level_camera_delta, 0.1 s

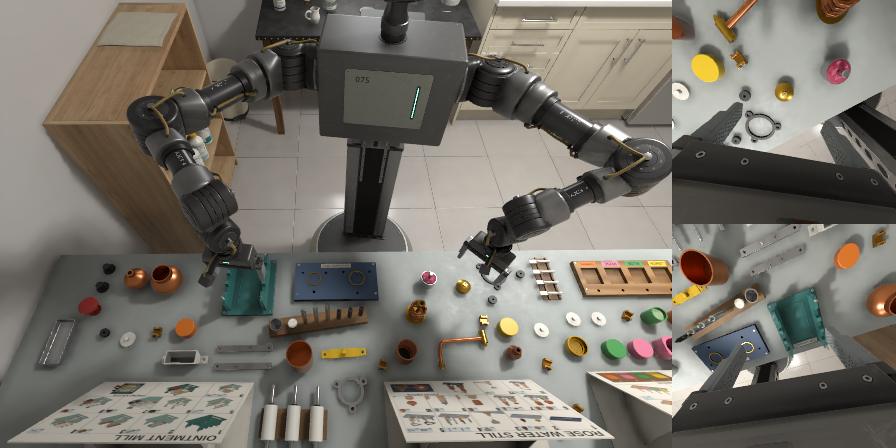R -240 830 388, 0 100 0, -99 0 12, 110. L 427 935 457, 0 100 0, -69 0 72, 110. Base. Camera 1090, 1 84 54, 100 -1 0

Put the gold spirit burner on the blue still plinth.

R500500500500500500500 L500522501 B500500500
